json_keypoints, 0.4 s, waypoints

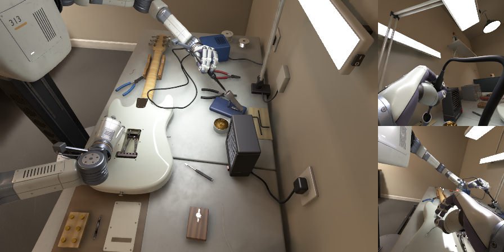R 383 -130 109, -49 49 -72, 11 86 50, 8, tips 16 34 124, 24 57 126, 6 57 125, -10 43 55, -22 42 51. L 651 184 190, 31 -90 -31, -51 12 -85, 0, tips 16 -41 122, 22 -48 124, 7 -45 122, -13 -57 120, -28 -47 108. Base. Camera 806 -482 716, -19 58 -79, 95 31 0
{"right": {"points": [441.5, -188.3, 195.6, 381.2, -141.9, 101.7, 384.4, -117.5, 116.0], "thumb": [15.5, 33.7, 124.1], "index": [24.4, 57.3, 125.6], "middle": [6.3, 57.1, 125.3], "ring": [-10.0, 42.9, 55.5], "little": [-22.0, 42.1, 50.5]}, "left": {"points": [613.7, 291.3, 227.0, 646.0, 184.7, 181.1, 656.2, 182.3, 198.2], "thumb": [15.9, -40.9, 122.3], "index": [21.5, -48.3, 124.2], "middle": [6.7, -44.9, 122.5], "ring": [-12.8, -56.6, 119.8], "little": [-28.0, -46.8, 108.2]}, "base": [0.0, 0.0, 0.000]}

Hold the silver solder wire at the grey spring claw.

{"right": {"points": [441.4, -188.6, 195.5, 381.6, -138.5, 103.8, 383.9, -121.4, 113.8], "thumb": [15.9, 45.6, 120.2], "index": [23.3, 52.0, 123.7], "middle": [6.2, 51.2, 123.2], "ring": [-10.2, 42.7, 55.6], "little": [-21.4, 41.7, 50.9]}, "left": {"points": [644.6, 285.2, 202.3, 677.0, 178.8, 156.2, 687.2, 176.4, 173.2], "thumb": [18.0, -76.9, 102.3], "index": [17.4, -22.8, 108.7], "middle": [5.0, -37.6, 117.8], "ring": [-12.0, -50.5, 116.9], "little": [-27.9, -44.5, 107.4]}, "base": [0.1, -0.1, 0.000]}
